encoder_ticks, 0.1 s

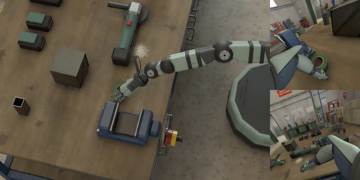R joints 145 42 62 135 42 33 53, 492 -47 273, 43 82 -38, 89 -46 1, 81, tips 13 -10 103, 18 89 104, 3 90 105, -11 90 102. L joints 95 6 -41 31 -13 -20 87, 763 415 18, 45 -15 -88, -46 -89 -8, 77, tips 12 6 105, 18 -84 105, 3 -85 105, -11 -85 102. Torso joints 657. Camera 409 1191 1791, 15 -40 -90, -97 -24 -5
3701,2524,2750,3585,2529,2422,2646,81,13,-10,103,18,89,104,3,90,105,-11,90,102,3131,2115,1578,2402,1905,1823,3036,77,12,6,105,18,-84,105,3,-85,105,-11,-85,102,657

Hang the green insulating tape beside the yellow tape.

3701,2524,2750,3585,2529,2422,2646,81,13,-10,103,18,89,104,3,90,105,-11,90,102,3127,2118,1579,2396,1906,1822,3036,78,12,5,105,18,-84,105,3,-85,105,-11,-85,102,657
